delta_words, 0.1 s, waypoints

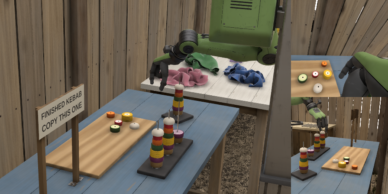R 63 588 1729, -19 98 -7, -49 -4 87, 34, tips 15 13 124, 15 81 126, 7 44 74, -10 40 66. Base. Camera 802, 1 35 94, 100 -3 0

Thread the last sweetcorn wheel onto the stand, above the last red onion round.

R left 49 down 33 away 51 cw 3 open 1t500500500i500501500m500500500r500500500 B501500500
